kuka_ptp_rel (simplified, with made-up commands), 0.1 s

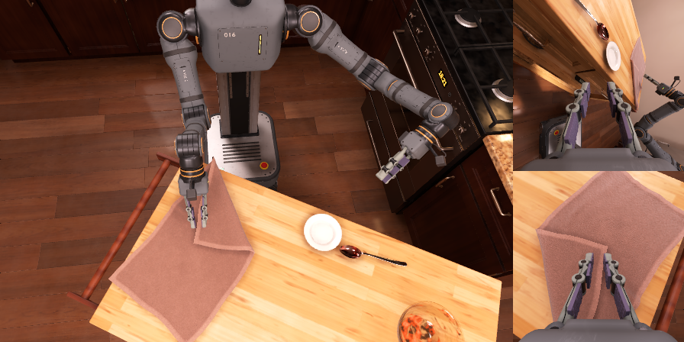R joints 41 -8 97 -8 -98 0, 675 -179 980, 64 -1 -77, -2 -100 0, 18. L joints 38 52 75 94 -90 15, 599 389 1016, 47 -67 -57, 2 -64 77, 30. Torso joints 618. Camera 1002 -78 1948, -44 8 -90, 11 99 3

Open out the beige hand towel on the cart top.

R: PTP_REL {A1 0.23, A2 0.47, A3 -1.05, A4 0.57, A5 0.74, A6 -0.70}
